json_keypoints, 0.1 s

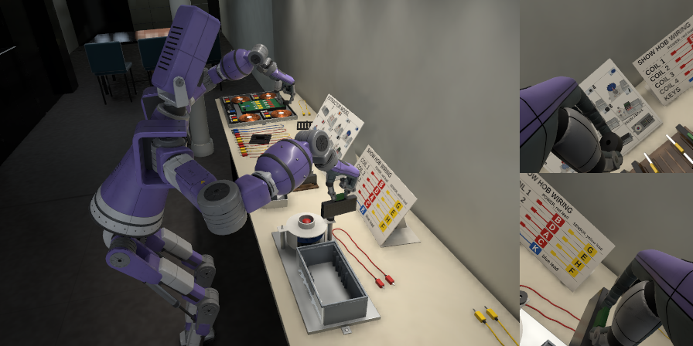R 538 -314 280, 0 0 -100, 99 15 0, 13, tips 16 25 124, 16 61 126, 7 45 62, -10 43 55. L 538 310 364, 1 0 -100, -99 16 -1, 11, tips 16 -28 124, 15 -64 125, 7 -45 63, -10 -43 56. Base. Camera 167 -1164 883, 14 86 -49, 98 -19 -6
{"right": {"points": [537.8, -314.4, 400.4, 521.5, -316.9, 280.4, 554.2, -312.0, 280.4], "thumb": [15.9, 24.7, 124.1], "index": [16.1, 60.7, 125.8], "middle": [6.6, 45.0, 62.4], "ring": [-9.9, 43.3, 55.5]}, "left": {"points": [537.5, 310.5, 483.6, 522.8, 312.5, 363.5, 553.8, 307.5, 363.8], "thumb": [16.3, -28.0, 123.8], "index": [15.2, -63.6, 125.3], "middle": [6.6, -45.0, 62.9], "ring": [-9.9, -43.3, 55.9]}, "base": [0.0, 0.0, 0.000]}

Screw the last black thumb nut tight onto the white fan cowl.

{"right": {"points": [538.8, -316.8, 435.5, 528.9, -318.4, 315.5, 548.7, -315.4, 315.5], "thumb": [17.2, 36.5, 121.2], "index": [17.6, 49.4, 122.1], "middle": [6.6, 45.0, 63.2], "ring": [-9.9, 43.4, 55.4]}, "left": {"points": [525.9, 271.7, 468.6, 516.8, 273.2, 348.6, 536.4, 269.1, 348.7], "thumb": [18.1, -43.9, 118.9], "index": [18.1, -47.1, 119.4], "ring": [-9.9, -43.4, 55.9]}, "base": [0.0, -0.1, 0.000]}
